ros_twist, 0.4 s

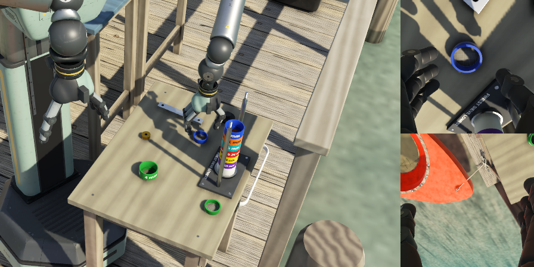R 497 -244 433, 0 0 -100, 0 100 0, 126, tips 0 -75 145, 23 74 147, 0 74 147, -23 74 147. L 429 287 61, 1 1 -100, 58 82 1, 71, tips 0 45 145, 23 -43 146, 0 -43 147, -23 -43 146. Base. Camera 1297 -751 1334, -46 55 -70, 69 72 11

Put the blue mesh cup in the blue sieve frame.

right_twist: {linear: {x: 0.000, y: 0.000, z: 0.000}, angular: {x: 0.00, y: 0.00, z: 0.00}}
right_gripper: {position: 0.126}
right_thumb: {thumb_x: 0.000, thumb_y: 0.000, thumb_z: 0.000}
right_index: {index_x: 0.000, index_y: 0.000, index_z: 0.000}
right_middle: {middle_x: 0.000, middle_y: 0.000, middle_z: 0.000}
right_ring: {ring_x: 0.000, ring_y: 0.000, ring_z: 0.000}
left_twist: {linear: {x: -0.001, y: -0.002, z: -0.082}, angular: {x: 0.00, y: 0.00, z: 0.00}}
left_gripper: {position: 0.045}
left_thumb: {thumb_x: 0.000, thumb_y: -0.036, thumb_z: 0.001}
left_index: {index_x: 0.000, index_y: 0.036, index_z: 0.000}
left_middle: {middle_x: 0.000, middle_y: 0.034, middle_z: 0.000}
left_ring: {ring_x: 0.000, ring_y: 0.036, ring_z: 0.000}
cmd_vel: {linear: {x: 0.000, y: 0.000}, angular: {z: 0.000}}
